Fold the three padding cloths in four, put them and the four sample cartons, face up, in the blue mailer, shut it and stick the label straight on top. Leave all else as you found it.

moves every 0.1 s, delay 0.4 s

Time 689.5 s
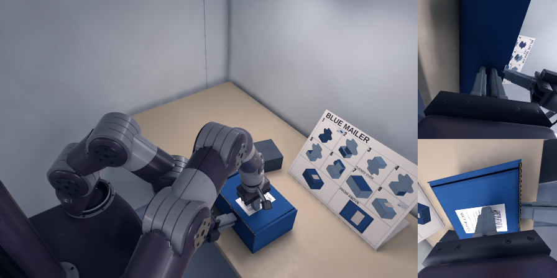C540 R532706407514599509416517448000e502597361 L514715402580531552526405517012e475629370

R491505492
R492505493
R493505494
hold
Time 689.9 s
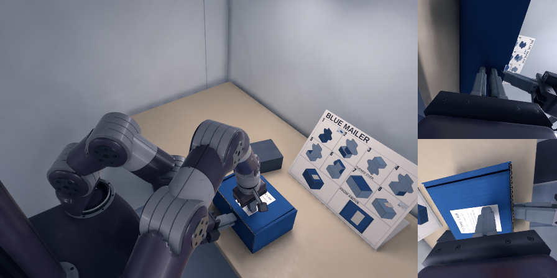C540 R529706405514599509416517448000e500595361 L514715402580531552526405517012e475629370

hold
hold
R496490494 L499499499499500501500
R496476492 L496497498
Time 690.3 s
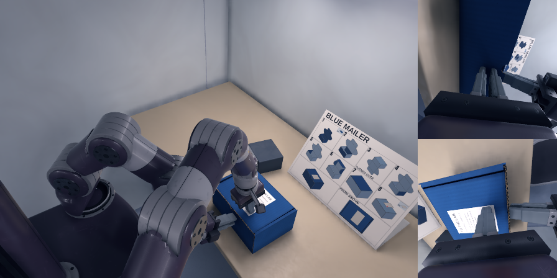C540 R527706404514599509416517448000e500594361 L514715402580531552526405517012e475629370

R499467492499500501500 L489493498499500502500
R500468489 L484488499499499502500
R503471485 L482485507498498502500
R505477483 L483485514498498502500
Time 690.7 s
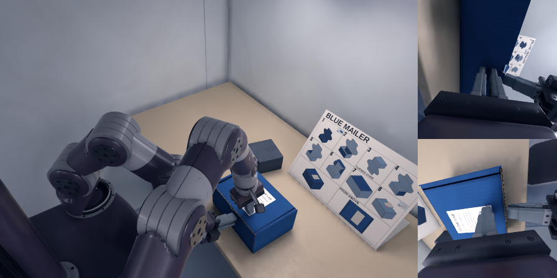C540 R527705403514599508416516448000e499593360 L514715402580531551526405517012e475629370

R503487489 L489490511
hold
hold
hold
